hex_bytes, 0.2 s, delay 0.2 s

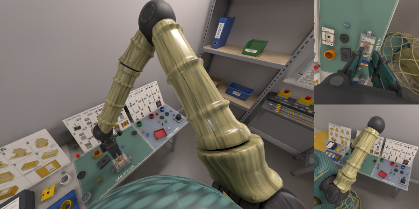R -254 652 286, 0 100 0, 65 0 -76, 23. Base. Camera 839, 0 66 75, 100 0 0

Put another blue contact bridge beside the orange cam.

7FE80E804800800800E0B800800800
